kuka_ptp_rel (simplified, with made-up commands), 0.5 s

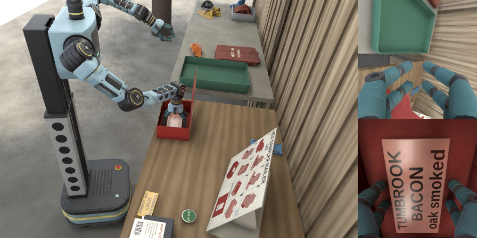R joints 42 7 -59 60 39 -81 55, 498 -58 798, 0 0 -100, 97 -22 0, 97, tips 18 -57 131, 19 56 131, -19 56 131, -19 -56 131. L joints 32 101 -40 130 52 -35 -125, 513 351 1127, 80 -9 -60, 60 0 80, 14, tips 19 16 131, 19 -15 131, -19 -15 131, -19 15 131. Torso joints 792. Base. Camera 295 -1238 1770, 15 77 -62, 99 -14 6

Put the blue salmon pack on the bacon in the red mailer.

R: PTP_REL {A1 1.82, A2 3.84, A3 2.82, A4 13.28, A5 1.85, A6 -11.23, A7 3.67}
R: GRIP(97.2)
L: GRIP(14.5)
